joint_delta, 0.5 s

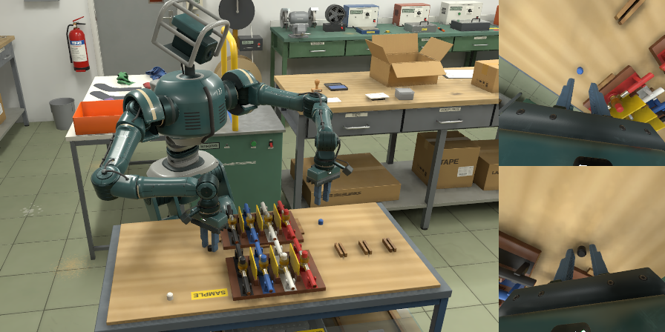R joints 60 47 -69 100 -110 92 124, 458 -232 31, 0 -1 -100, -97 -25 1, 29. L joints 88 24 -92 68 90 -86 43, 573 144 110, 1 -1 -100, -1 -100 1, 29. Torso joints 417. Base. Camera 1490 -917 903, -70 57 -44, 63 77 0

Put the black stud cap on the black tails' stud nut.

R498500499499499498500480 B500500500
